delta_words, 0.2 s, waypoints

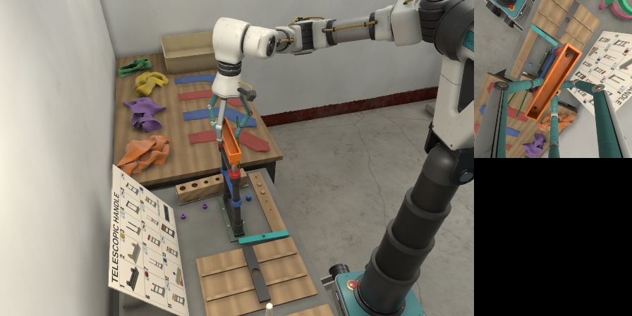R -44 580 772, -9 100 -2, -96 -9 -26, 35, tips 0 -29 199, 16 14 198, -17 14 197. Base. Camera 951, -1 65 76, 100 2 0

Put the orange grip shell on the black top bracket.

R left 1 down 5 tipaway 0 close 15t500514497i493491497m506492498 B500500500
